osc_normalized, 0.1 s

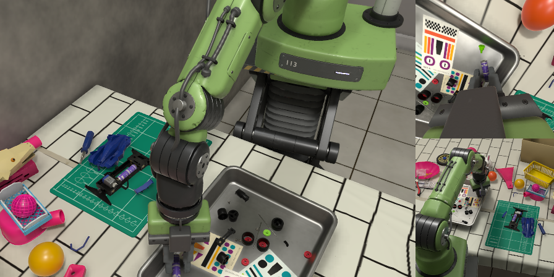R 556 -117 18, 18 1 -98, 41 -91 7, 20. Camera 863 32 630, -69 -22 -69, -32 95 1

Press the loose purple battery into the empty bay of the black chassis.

[-0.001, -0.001, -0.002, 0.000, 0.000, 0.000, 0.83]
